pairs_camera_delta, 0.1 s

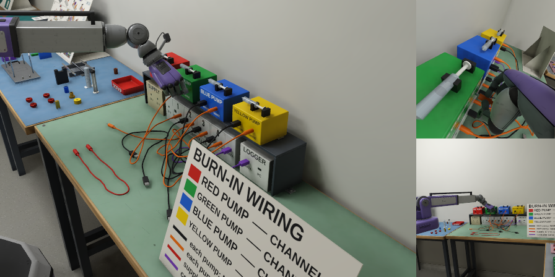R -91 -142 1359, 25 67 69, 60 45 -66, 0, tips 17 37 104, 19 56 103, 7 32 71, -8 29 64, -17 31 56. Base. Camera 1530, -1 -86 -51

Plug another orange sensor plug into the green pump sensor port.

position x=+4 y=-2 z=+3 rotation rx=+0.1 ry=+0.1 rz=-0.2 thumb thumb_x=+4 thumb_y=+19 thumb_z=-13 index index_x=+4 index_y=-16 index_z=-12 middle middle_x=+0 middle_y=+0 middle_z=+0 ring ring_x=+0 ring_y=+0 ring_z=-1 little little_x=+1 little_y=+0 little_z=+1 | base forward=+0 left=+0 turn_left=+0.0
